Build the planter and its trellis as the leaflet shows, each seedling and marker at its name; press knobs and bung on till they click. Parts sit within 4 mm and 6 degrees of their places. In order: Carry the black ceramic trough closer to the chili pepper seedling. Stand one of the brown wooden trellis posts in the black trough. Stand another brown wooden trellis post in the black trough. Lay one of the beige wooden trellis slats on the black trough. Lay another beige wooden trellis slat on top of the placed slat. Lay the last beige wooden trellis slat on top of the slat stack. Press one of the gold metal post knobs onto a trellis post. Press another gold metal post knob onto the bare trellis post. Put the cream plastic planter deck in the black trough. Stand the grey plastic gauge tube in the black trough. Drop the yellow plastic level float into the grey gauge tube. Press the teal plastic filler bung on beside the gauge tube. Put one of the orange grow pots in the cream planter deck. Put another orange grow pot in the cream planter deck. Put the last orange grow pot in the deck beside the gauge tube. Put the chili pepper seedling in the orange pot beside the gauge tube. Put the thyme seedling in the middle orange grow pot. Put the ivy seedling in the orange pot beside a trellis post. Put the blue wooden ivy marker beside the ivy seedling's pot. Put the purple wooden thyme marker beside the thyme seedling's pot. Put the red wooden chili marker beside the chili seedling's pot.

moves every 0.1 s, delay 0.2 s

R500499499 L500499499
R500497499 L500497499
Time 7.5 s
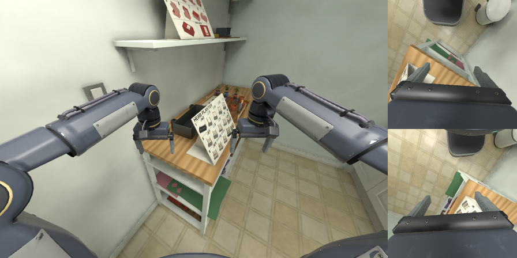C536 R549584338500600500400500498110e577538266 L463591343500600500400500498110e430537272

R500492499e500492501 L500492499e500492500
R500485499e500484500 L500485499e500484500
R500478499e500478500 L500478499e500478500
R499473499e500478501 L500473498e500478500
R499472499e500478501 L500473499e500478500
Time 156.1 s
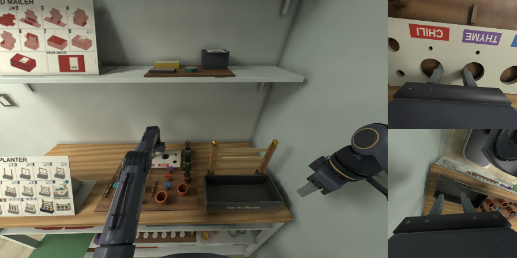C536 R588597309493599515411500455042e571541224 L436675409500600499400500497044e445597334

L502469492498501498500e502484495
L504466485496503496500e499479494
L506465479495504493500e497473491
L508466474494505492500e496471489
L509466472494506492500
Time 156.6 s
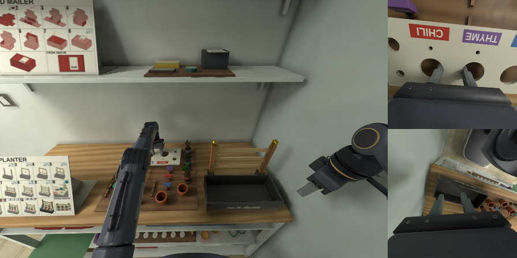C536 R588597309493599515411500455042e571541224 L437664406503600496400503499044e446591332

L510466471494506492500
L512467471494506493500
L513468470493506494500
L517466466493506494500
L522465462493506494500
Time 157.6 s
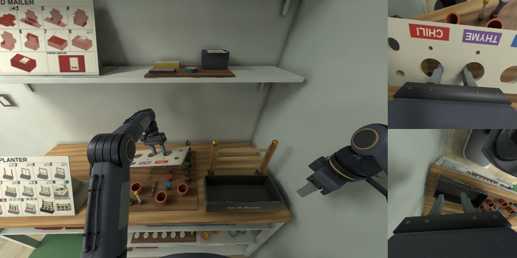C536 R588597309493599515411500455042e571541224 L455631373522594473405528517044e446559313

L549492461499502505500e524482474
L551496464500501506500
L554498466501499507500
L555500470502497507500
L557503473503496507500
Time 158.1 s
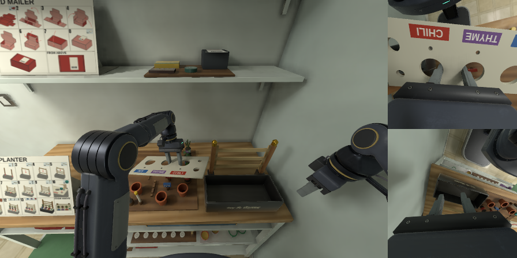C536 R588597309493599515411500455042e571541224 L480626353515594468405522521044e456547298

L557505477504495507500
L556506482505494506500
L555509487506493505500
L555512491506493505500
L555515496506494504500e542517496
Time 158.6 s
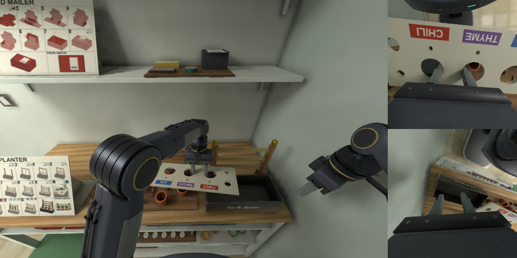C536 R588597309493599515411500455042e571541224 L509628340505596474401508514044e471545291

L557518499507495503500
L557521503508495503500
L553522507508496502500
L547521509507497500500
L539517510506498499500
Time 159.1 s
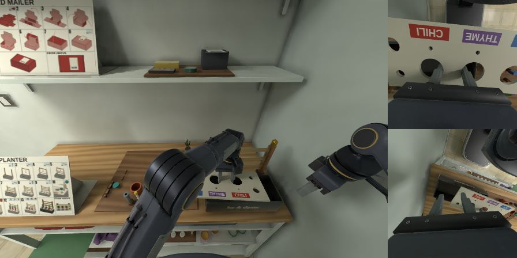C536 R588597309493599515411500455042e571541224 L539637339499599486400499503044e493555289

L532514510506498499500
L528512510505499499500
L521508508504499499500
L514506506503499499500
L507502503502500499500
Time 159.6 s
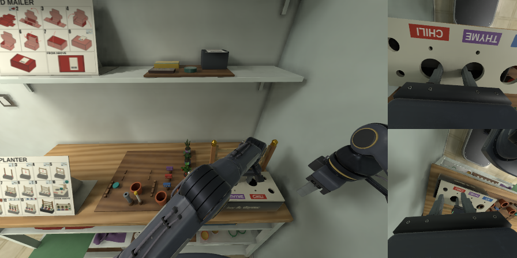C536 R588597309493599515411500455042e571541224 L559646344499600497400499499044e506570292

hold
hold
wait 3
L498499498
hold
L498498499
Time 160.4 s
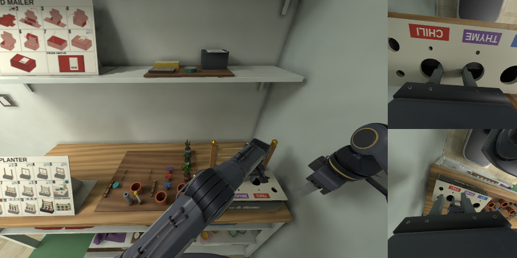C536 R588597309492599515411500455042e571541224 L564648346500600499400500498044e509574293

hold
hold
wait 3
L499500499
L499502499
L499504499499500500500
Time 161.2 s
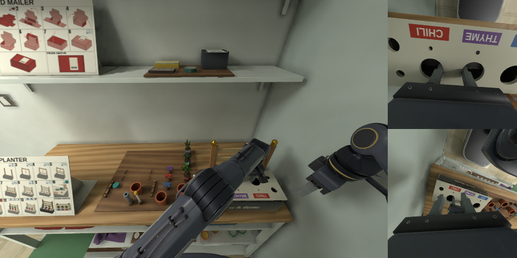C536 R588597309492599515411500455042e571541224 L563648346500600499400500498044e509573293

L499505499
L499505499
L499505499
L499504499
L498504499
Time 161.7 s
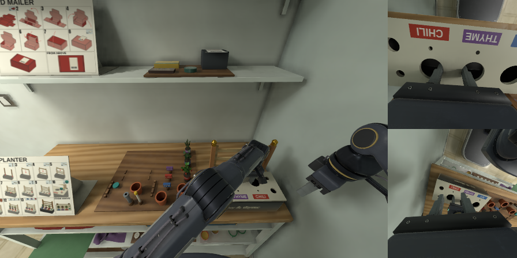C536 R588597309492599515411500455042e571541224 L563651346500600499400500498044e509574293

L498504499
L499505499
L499504499
L499502499
hold
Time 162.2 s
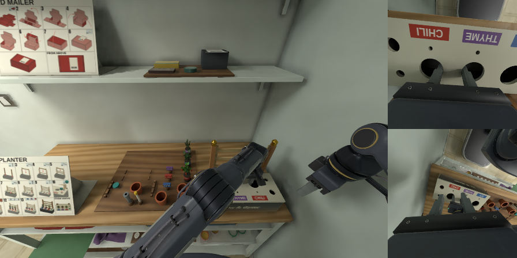C536 R588597309492599515411500455042e571541224 L563654347500600499400500498044e509575294

hold
L498501498500500500531
hold
hold
L499501499
hold
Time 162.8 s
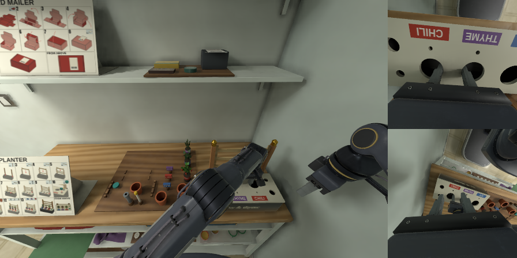C536 R588597309492599515411500455042e571541224 L563654347500600499400500498044e509575294

hold
hold
hold
L499493499
L498482499
L495474498500501500500
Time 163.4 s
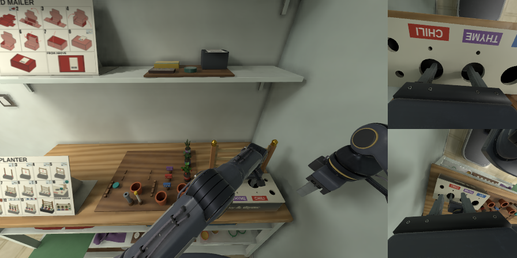C536 R588597309492599515411500455042e571541224 L563655347500600499400500498075e509576294

L490474497500502499500
L480478496500505498500
L468480495500508497500e477467490
L456482494499511496500e468461489
L447483493499513495500
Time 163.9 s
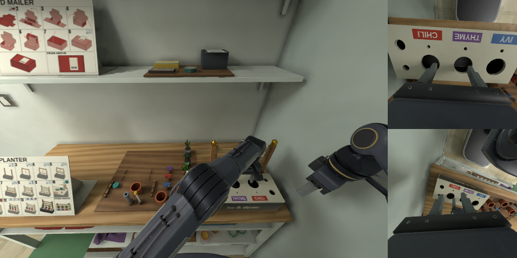C536 R588597309492599515411500455042e571541224 L557643346502600498400502503075e505568292

L440486494500513494500
L438490494501513493500
L436495495501513493500
L436498495501512494500
L437500496502511494468
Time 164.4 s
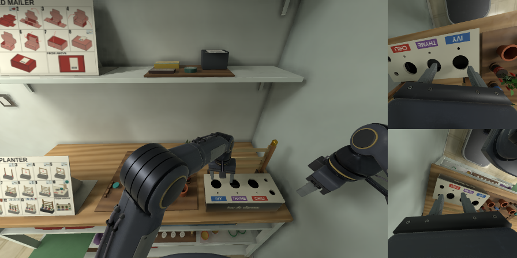C536 R588597309492599515411500455042e571541224 L529637343513599498404513526075e483548287

L438500496503510493500
L437501496504509493500
L437501496504509494500
L437501496505509494500e456495484
L438501496507508494500e459496480
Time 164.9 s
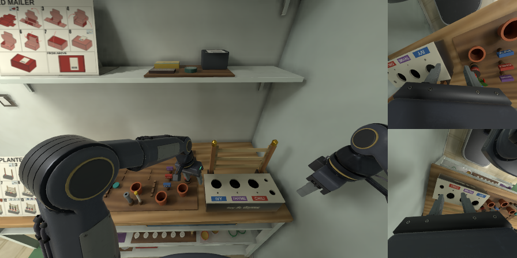C536 R588597309492599515411500455042e571541224 L497637341525597500413522544050e454539283

L437501495508507494500
L438501494509507495500
L438502493510506497500
L439503492510505498500
L437504491511505498500
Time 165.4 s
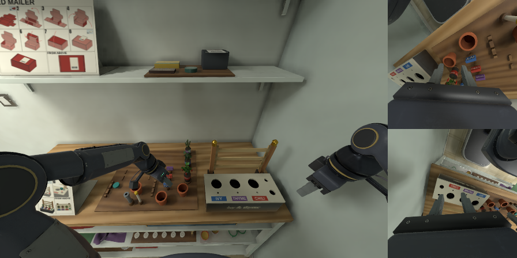C536 R588597309492599515411500455042e572541225 L465638338535593509422523559043e432537273

L438505490511504499500
L439505488512503501500
L442505487512502502500
L448505487511502502500
L457505489509501502500
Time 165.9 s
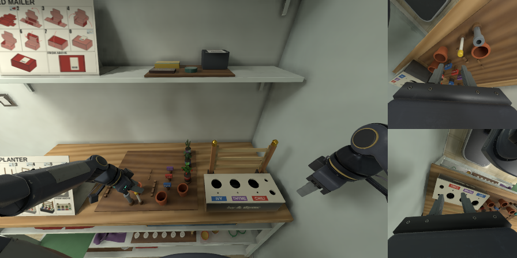C536 R588597309492599515411500455042e572541225 L433640333537589525427512567043e422538261

L467504492506501503500
L477502494504501502500
L486501496503500501500
hold
hold
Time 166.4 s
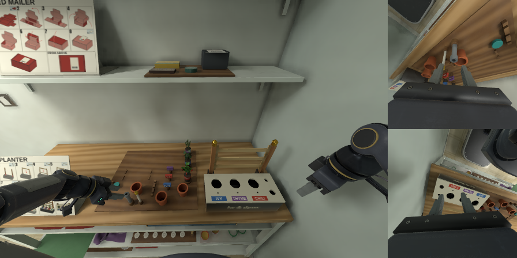C536 R588597309493599515411500455042e572541225 L415642329535587535428501569043e420538257

hold
hold
hold
L502500500
hold
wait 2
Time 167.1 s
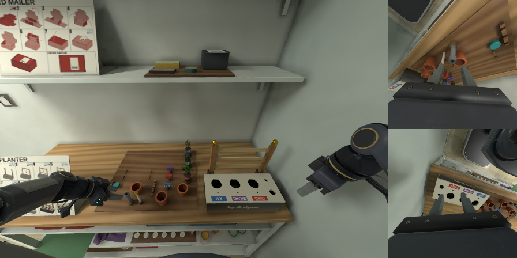C536 R588597309493599515411500455042e572541225 L414643328535587536428500569043e420538257

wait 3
L503508503
L506517507
L508522509
L508521509
L507516506
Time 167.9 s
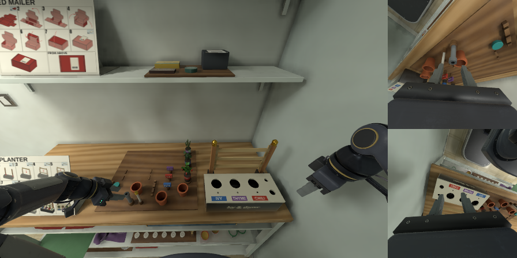C536 R588597309493599515411500455042e572541225 L416646330535587536428500569043e420538261

L505511504
L502506502
L501502500
hold
hold
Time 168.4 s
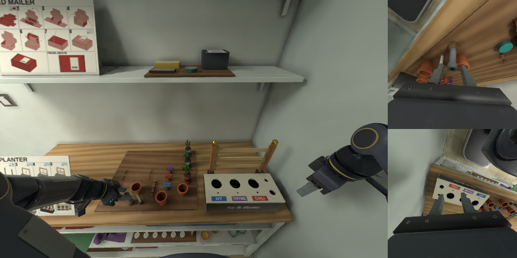C536 R588597309493599515411500455042e572541225 L419654333535587536428500569043e419540270

hold
L500499499500500500460
L500499499500500500460
L500499499500500500460
L500500499500500500467
hold
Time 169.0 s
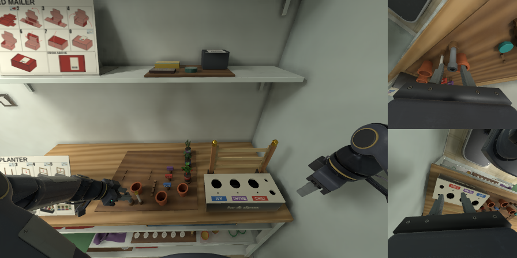C536 R588597309493599515411500455042e572541225 L419654333535587536428500569033e419540270

hold
L500498500
L500488500
L501478499
L504474497499501500500
L507476495498502500500
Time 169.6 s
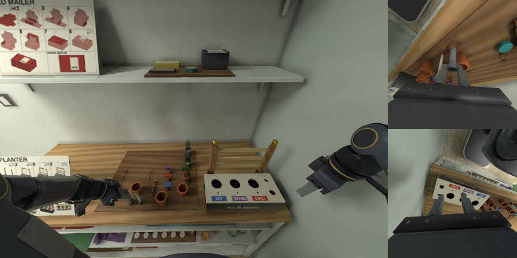C536 R588597309493599515411500455042e572541224 L419652333535587536427500569024e419540268

L516479490494505498500
L527480484491507497500
L537481482490508497500
L544481483490509497500
L552482489490509497500
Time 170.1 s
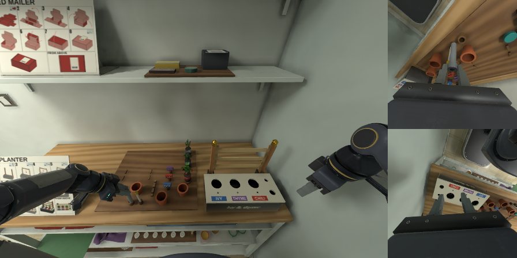C536 R588597309493599515411500455042e572541225 L427639328539589525433509574024e421538255

L558482496491509497500
L562485503493508498500
L564487508495507499500
L563490512497506500500
L562491514499505500500e520497527
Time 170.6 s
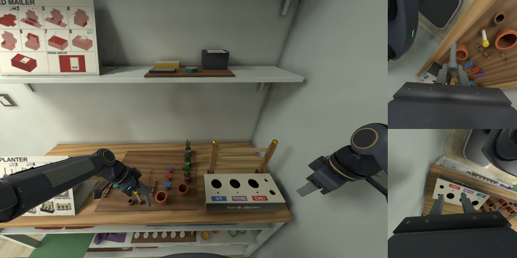C536 R588597309493599515411500455042e572541225 L456631326545589505445523581024e423537259

L564491514500504500500
R500500499 L563491513501503500500
L562491512501502501500
L562491511501502501500
L563491510502502501500
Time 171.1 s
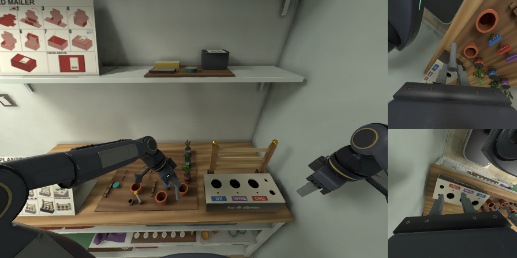C536 R588597309493599515411500455042e571541224 L486627333544590500451524584024e432536270

L563491510502502501500
L564491509503501501500
L564492509503501500500e543506515
L564494509504500500500
L563496510504499500500
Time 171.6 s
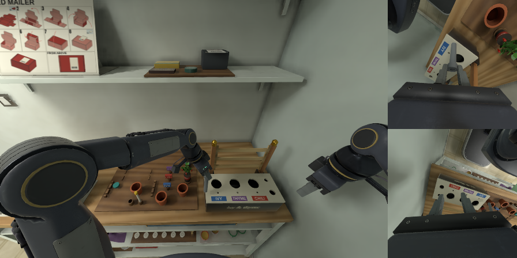C536 R588597309493599515411500455042e571541224 L518622339541591500453521586024e449538282

L562498511505499500500
L562500511506499500500
L562502511507499499500
L560504512507498498500
L555505511507498498500
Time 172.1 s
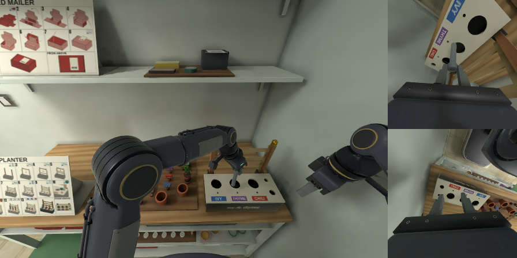C536 R588598309493599515411500455042e571541224 L552621344540592507453514587024e474545288

L550506510507498498500
L544505508506498498500
L537505507506498498500
L533504506505498498500
L530504505505498498500
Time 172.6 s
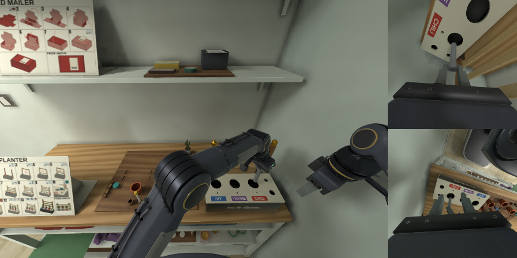C536 R588598309493599515411500455042e571541224 L580624349541589518450505587024e495558291

L524504503504499499500
L516502502503499499500
L508500501
hold
hold
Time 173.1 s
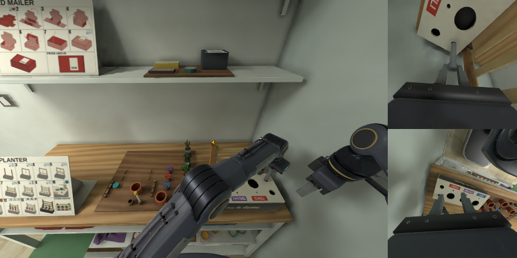C536 R588598309492599515411500455042e571541224 L594627352542587525448500586024e506569291

hold
hold
hold
L497499499
hold
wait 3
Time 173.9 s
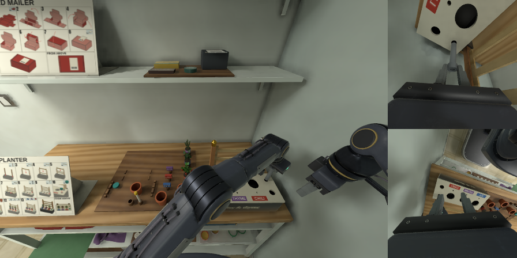C536 R588598309492599515411500455042e571541224 L595627352542587526448500585024e506569291

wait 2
L499500499
L499502499
L499504499
L499505499
L499506499
L499506499
L499505499
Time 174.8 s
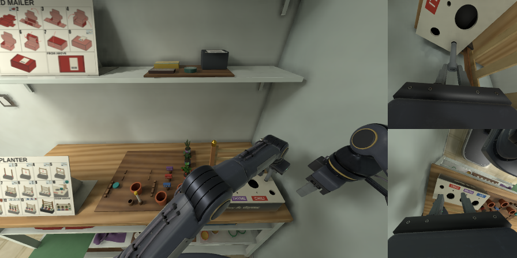C536 R588598309492599515411500455042e571541224 L595628352542587526448500585024e506569291

L499504499
hold
hold
hold
L499507499
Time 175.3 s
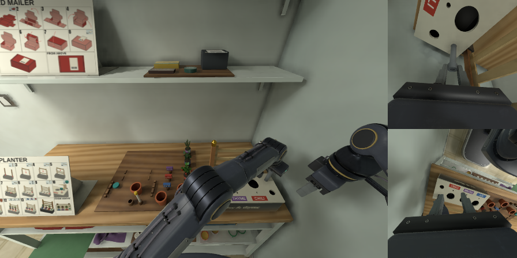C536 R588598309492599515411500455042e571541224 L595631352542587526448500585024e507570292

L499516499e504504498
L498523499
L499523499
L499523499
L499521499
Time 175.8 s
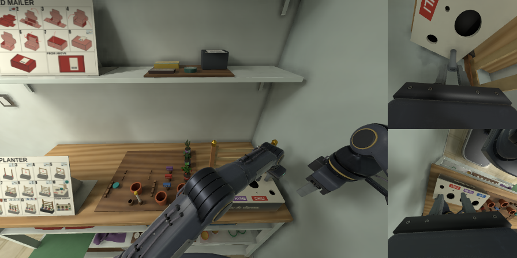C536 R588598309492599515411500455042e571541224 L595638352542587526448500585024e508571291

L498516499
L498511499
L499508498
L499506499
L499503499
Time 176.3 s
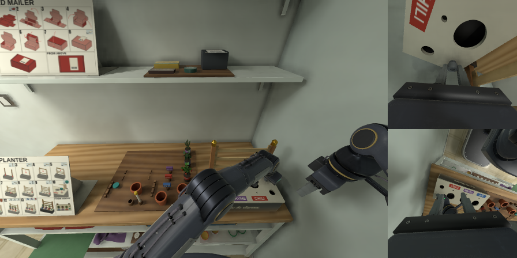C536 R588598309492599515411500455042e571541224 L595647352542587526448500585024e509574292

hold
hold
L499500499500500500519
hold
hold
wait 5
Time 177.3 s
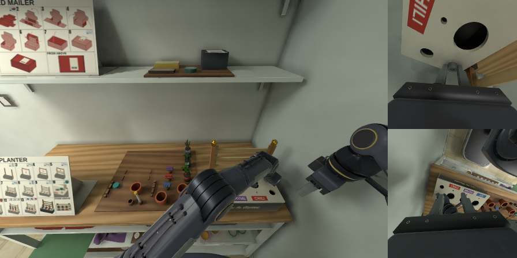C536 R588598309492599515411500455042e571541224 L595649352543587526448500585024e509574293

L499499499
hold
L496494497
L490484495
L482478493500501500500
L472478492498501500500
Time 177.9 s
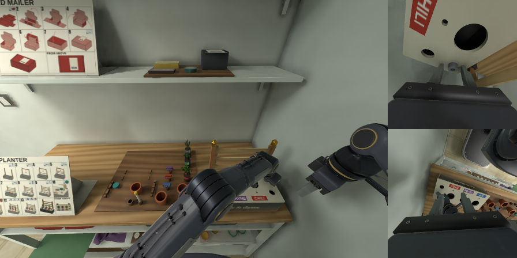C536 R588598309492599515411500455042e571541224 L594648352542587526448500585043e509574292

L461483492496501501500
L449484492495501501500
L440486491495501501500
L436489491495501501500
L435493492495501501500
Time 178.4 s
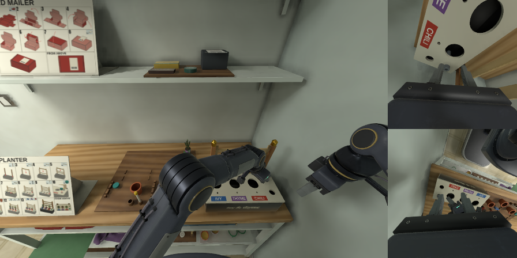C536 R588598309492599515411500455042e571541224 L575638348542588521449504586043e496558291

L432496493495501501500e451477497
L433498493496500500490
L433500493497500500500
L432501494497500500500
L434501494498499499500
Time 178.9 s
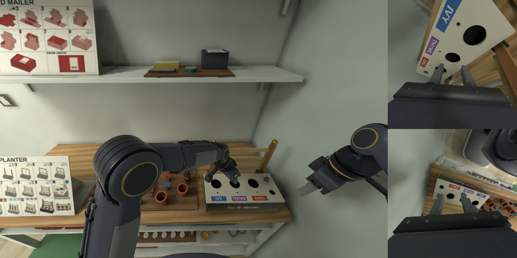C536 R588597309492599515411500455042e571541224 L541636344542590514450510586042e470544289

L434501494499498499500
L433501493499498499500
L434501494499497500500
L433501494500497500500
L435502493501497499500
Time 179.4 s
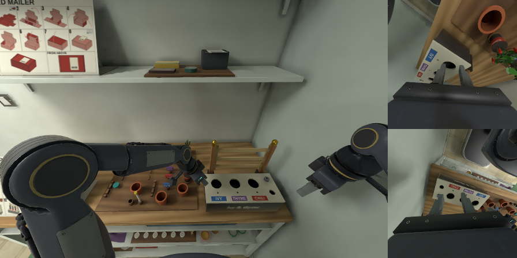C536 R588597309492599515411500455042e571541225 L507636341544589513448513585033e445539284

L435502493502496499500
L435502492502495500500
L433503491503494500500
L434503490504494501500
L434503490504493501500
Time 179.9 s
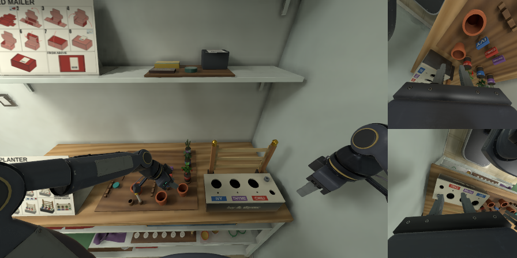C536 R588597309492599515411500455042e571541225 L474638337544588519442512581033e427538270

L437503490504493502500
L437503489504493502500
L444502489504493502500
L454502491503494502500
L464501493503496502500
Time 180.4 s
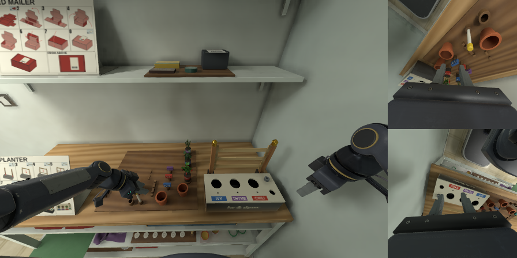C536 R588597309492599515411500455042e572541225 L441639331539587531433505574033e421538255

L474501496502497502500
L485500497
L494500499500499501500
hold
hold
